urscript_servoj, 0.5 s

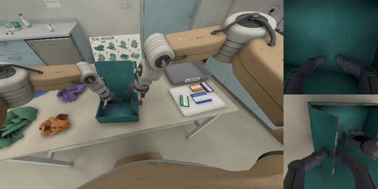R joints 103 9 -101 101 -64 -8 102, 422 -22 150, 29 27 -92, 12 94 31, 6, tips 0 -15 147, 0 8 146. L joints 91 8 -116 67 -53 13 60, 469 96 21, 4 -22 -97, 8 97 -22, 18, tips 0 16 145, 0 -18 146. Torso joints 496. Base. Head -10 50. Camera 95 -13 560, 63 -11 -77, -17 -99 0
servoj([1.8055, 0.1593, -1.7541, 1.7648, -1.1211, -0.1377, 1.7725]) # right
rq_move(242) # right
set_thumb([0.000, -0.015, 0.147]) # right
set_index([0.000, 0.008, 0.146]) # right
servoj([1.5862, 0.1366, -2.0222, 1.1674, -0.9263, 0.2302, 1.0389]) # left
rq_move(220) # left
set_thumb([0.000, 0.016, 0.145]) # left
set_index([0.000, -0.018, 0.146]) # left
set_torso([0.496])
set_base([0.000, 0.000, 0.0000])
set_head([-0.1730, 0.8744])

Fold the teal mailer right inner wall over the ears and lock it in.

servoj([1.4822, 0.5975, -1.7011, 1.9923, -0.5349, -0.3177, 1.4050]) # right
rq_move(198) # right
set_thumb([0.000, -0.024, 0.145]) # right
set_index([0.000, 0.022, 0.146]) # right
servoj([1.5586, 0.1376, -2.0291, 1.1572, -0.9039, 0.2229, 1.0293]) # left
rq_move(181) # left
set_thumb([0.000, 0.035, 0.150]) # left
set_torso([0.494])
set_base([0.000, 0.000, -0.0001])
